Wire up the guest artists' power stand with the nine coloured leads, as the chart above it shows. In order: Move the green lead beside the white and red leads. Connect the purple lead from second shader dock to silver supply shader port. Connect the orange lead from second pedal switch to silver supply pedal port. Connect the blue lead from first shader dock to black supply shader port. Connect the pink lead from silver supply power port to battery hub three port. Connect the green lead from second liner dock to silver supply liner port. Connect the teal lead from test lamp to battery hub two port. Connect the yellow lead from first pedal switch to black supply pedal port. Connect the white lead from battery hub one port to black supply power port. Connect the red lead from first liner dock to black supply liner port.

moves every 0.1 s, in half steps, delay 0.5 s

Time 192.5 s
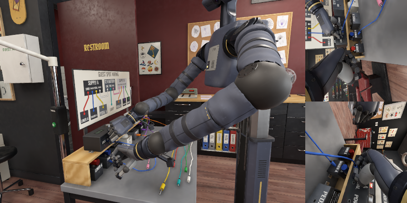C509 R446579436434573518472498404001t517535607i519557609m507545562r490543556l478542551e527532517 L461586385430568478536507407007t518468607i518438608m507456574r490460566l478461560e552507332

R497500501t500499500i500501500 L509502530500488500500
R500500500t500498500i499502500 L514502534500484500500
R503498499t500496500i499504500 L517500537500482500500
R507496499t500499500i500501500 L520500536498482499500
R513486499500502500500t500496500i499505500m500499502r500499501l500499501 L520500536498482499500e482514518
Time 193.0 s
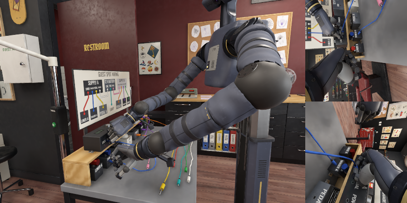C509 R446579436434572519472500404001t517535606i519557609m507545562r490543556l478542551e526532517 L462586386431568477538507408007t518469607i518437608m507456574r490460566l478461560e551507332

R525476502500506500500t500498500i499503499m500499506r500500503 L519500538500480500500e483518521
R550472510498514499500r500499504l501498505 L519500538500480500500e486522524
R573474521498522499500m500500506l501499504 L520502536500482500500
R583478536497528501500t500501500m499500506r500498506l501498504 L519498538500482500500
R576484551497534501500l501499503 L519498538500482500500
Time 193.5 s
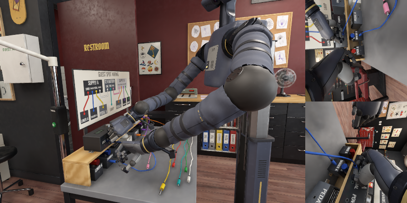C509 R447578436434572520471500404006t517532606i518560609m507545562r490543556l478542551e527532517 L466587394435568466552507415008t517469607i518437608m507456574r490460566l478461560e547510336

R564496571498536499500m500500502r500498503e553530535 L517500537500482500500
R549506585498534499500m500500502r500500502l500500502e551522545 L517500537498482499500
R541510595497534501500e554518548 L517502537498480499500
R540510597497534501500m500500501e556514547 L517500537499480502500
R542510597498534499500l500501501e555510546 L518500535499482502500
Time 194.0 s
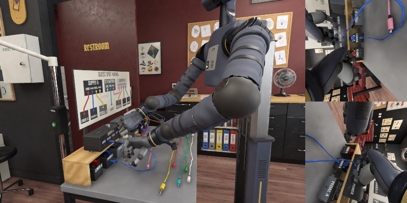C509 R463571442438573529455498411008t517530606i518563608m506544572r490541563l479539556e539540523 L471587404442568456566507425008t517469607i518437608m507456574r490460566l478461560e544517343

R540510597498534499500e553506545 L518500535500482500500
R540512597498534499500e551502545 L516500535500482500500
R540512597498534499500e552498543 L517500537500482500500
R540510597498534499500e552496543 L517500537498482499500
R540510597497534501500e550492542 L517500537498480499500
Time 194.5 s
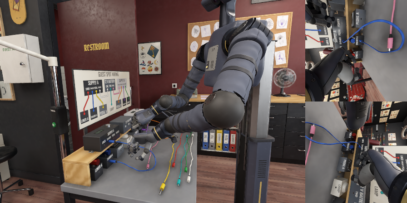C509 R476573466450574544430495429008t517531606i518564608m506543574r490540566l478538559e553545535 L476587413450568446578507438008t517469607i518437608m507456574r490460566l478461560e542525353

R540512597497534501500e548488541 L518500535500480500500
R540512597498534499500e546486540 L516500535500482500500
R541514595498534499500e547484539 L516500535500482500500
R541514595500534500500e545480538 L518500535500482500500
R541514595498534499500e542476539 L517500537500482500500
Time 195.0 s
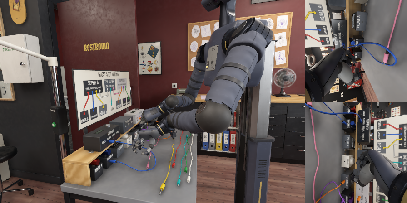C509 R489576495467576556410494456008t517531606i518564608m506543574r490540566l478539560e567544548 L481587423462568438588507453008t517469607i518437608m507456574r490460566l478461560e540533366

R541514595498534499500e541474538 L515500537500482500500
R540516597498534499500e541472538 L516500535500482500500
R540516597498534499500e539468537 L518500535500482500500
R538522591497534501500e535472531 L518500535498482499500
R535534583497532501500e528478520 L516500535499482502500
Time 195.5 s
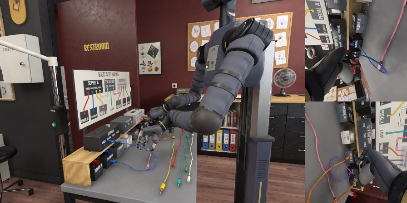C509 R500579518484577562402493483008t517531606i518564608m506543574r490540566l478539560e580538559 L486587432472568433594507467008t517469607i518437608m507456574r490460566l478461560e540538380

R526556569498526499500 L516500535499482502500
R517572553498520499500 L516500535500484500500
R511570537 L517500533501490498500
R506556526500504500500 L515500528500494500500
R505534515 L510500517
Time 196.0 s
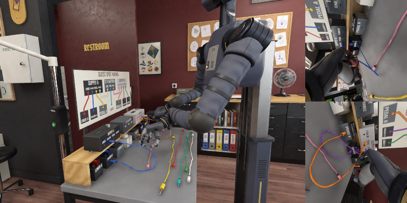C509 R511584543503579561401493514008t517531606i518564608m506543574r490540566l478539560e590531568 L491587441484568429598507484008t517469607i518437608m507456574r490460566l478461560e541542395

R504516506
L501500503
R500500500 L500500500
hold
hold
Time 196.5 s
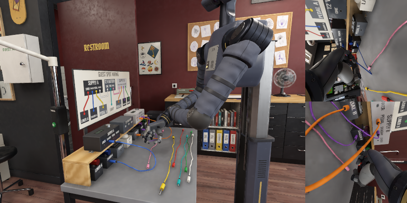C509 R515601555511580559404493527008t517531606i518564608m506543574r490540566l478539560e592532567 L495587449491568427600507494008t517469607i518437608m507456574r490460566l478461560e543542406

hold
R498500499
R497500497 L501500498 B500500498
R497500497 L500500496 B500500496
R497498497500498500500 L500500496500498500500 B500500494
R495498496 L500500496 B500500492
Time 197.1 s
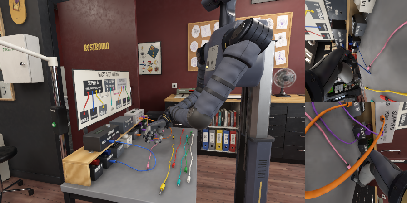C509 R515602556511580559404493526008t517531606i518564608m506543574r490540566l478539560e592532567 L496587450491568427600507494008t517469607i518437608m507456574r490460566l478461560e543542406

R494500493500498500500 L500500494500498500500 B500500489
R490500492500498500500 L502500490500498500500 B500500487
R487500489500496500500 L501500485500496500500 B500500486
R484500486500494500500 L500500483500494500500 B500500485
R483500483500494500500 L501500479500494500500 B500500483
R481500483500494500500 L502500477500494500500e495498484 B500500482
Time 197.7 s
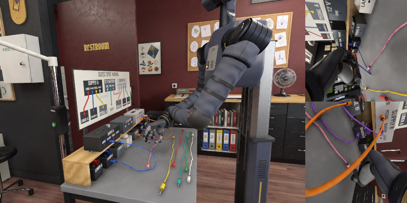C509 R516602557512580559404493528008t517531606i518564608m506543574r490540566l478539560e594532566 L495587451490568427599507493008t517469607i518437608m507456574r490460566l478461560e542543407

R479500480500494500500 L501498477500494500500 B500500480
R478500478500494500500 L500498475500494500500 B500500479
R475500478500492500500 L500500473500492500500e515510484 B500500478
R473500478500492500500 L500500471500492500500e523514484 B500500477
R471500476500492500500 L502500469498492499500e525514484 B500500476
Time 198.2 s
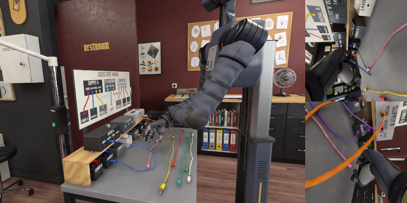C509 R518602558512580559404493529008t517531606i518564608m506543574r490540566l478539560e598535565 L496587452489568428599507492008t517469607i518437608m507456574r490460566l478461560e539543407

R469498474500492500500 L502500467498492500500e525512483 B500500476
R469498473500490500500 L499500467500490500500e525512481 B500500476
R467500471500490500500 L499500465500490500500e522512480 B500500476
R467500471500490502500 L500500465500490500500e522510480 B500500475
R468500472500490502500 L502500466500492500500e521510481 B500500475
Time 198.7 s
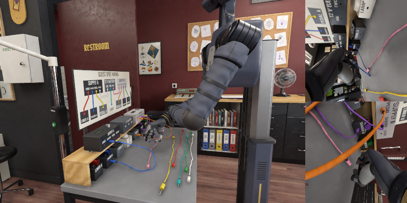C509 R519602559514580559405494530008t517531606i518564608m506543574r490540566l478539560e602538562 L495587454488568428599507490008t517469607i518437608m507456574r490460566l478461560e539545407

R468500473500490500500 L501500466500492500500e521508481 B500500476
R467500473500490500500 L501500464498490502500e519508480 B500500477
R467498472500490500500 L500500466500490502500e518506482 B500500477
R468500473500492500500 L499500468500490500500e518506482 B500500478
R470500474500492500500 L499500468500492500500e515506483 B500500479
